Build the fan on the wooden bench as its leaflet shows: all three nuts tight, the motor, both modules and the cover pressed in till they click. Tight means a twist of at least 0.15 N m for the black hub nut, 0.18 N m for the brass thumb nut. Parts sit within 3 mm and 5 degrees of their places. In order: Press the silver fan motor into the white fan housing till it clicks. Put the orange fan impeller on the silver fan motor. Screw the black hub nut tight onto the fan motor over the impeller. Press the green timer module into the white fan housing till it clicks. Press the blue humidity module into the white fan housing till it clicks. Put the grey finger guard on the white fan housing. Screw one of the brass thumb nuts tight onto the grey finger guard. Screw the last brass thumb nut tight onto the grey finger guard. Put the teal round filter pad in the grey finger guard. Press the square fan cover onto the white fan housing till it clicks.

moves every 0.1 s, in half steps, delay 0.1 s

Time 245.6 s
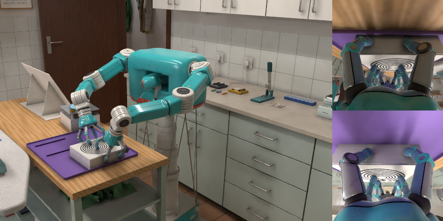C518 R418661622532587463594465499085t500450623i550500623m500548623r452500623e404613714 L439662598467587536488534407085t500550623i550500623m500452623r452500623e518608615

R508488497t500502500 L497488508
R508478497i496500500 L497478508502502502500
R506466498t500503500 L495468508t500497500i497500500
R506458502 L495460512
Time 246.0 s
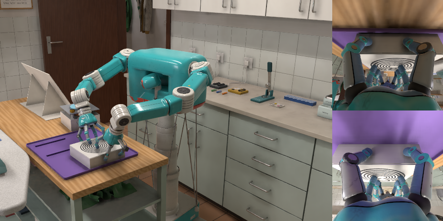C518 R418658621532587463594465499085t500450623i550500623m500548623r452500623e403612714 L439659597467587537488535407085t500550623i550500623m500452623r452500623e518607615

R503454512 L490454523i497500500
R496454526i495500500 L483452535t500496500i497500500
R488458549 L474456558i496500500
R479462568t500504500i495500500 L466462579
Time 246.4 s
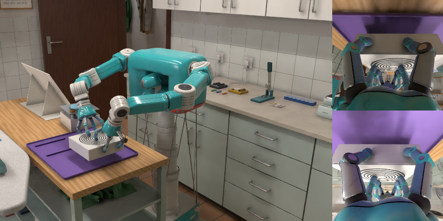C518 R415650628532587463594465499085t500450623i550500623m500548623r452500623e394610720 L436650604467587537488535407085t500550623i550500623m500452623r452500623e520603614

R476466578498500498500i494500500e435516567 L463464589t500496500
R476466580498502498500 L463464589500502502500
R478466580 L463466589500504502500t500495500i495500500
R478466580500502496500 L463466589502506502500
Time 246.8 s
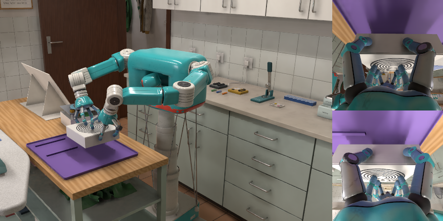C518 R409644643531587462594466498085t500451623i550500623m500548623r452500623e383613731 L430645619468587536487534407084t500549623i550500623m500452623r452500623e518601614

R476468578500502496500t500504500i493500500 L463466589i494500500
R476468578498502498500 L463466589502504502500
R478466580498502498500t500505500 L463466589
R476466580498502498500 L463464589502504504500
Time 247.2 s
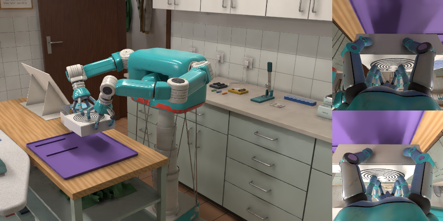C518 R402638661530587461594465496085t500451623i550500623m500548623r452500623e373612747 L423639636469587538485535407084t500549623i550500623m500452623r452500623e512598617

R476466578500502498500 L463466589502506504500t500495500i493500500
R476468578500502498500i492500500 L463468589
R476466578498502498500 L463466589500504502500
R476468580498504498500 L463466591500504502500
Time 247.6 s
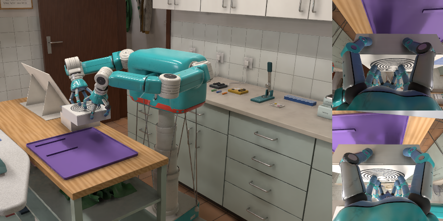C518 R395631681529587461594466493085t500451623i550500623m500548623r452500623e366609769 L414632655470587539482534408084t500549623i550500623m500452623r452500623e501593623

R476474580 L463472591502504502500i492500500
R476480580498502498500e498496582 L463478593502504504500
R474486582498502498500i491500500e503492592 L463486593502504504500
R474490582498502496500e509486594 L461490595502504502500t500494500
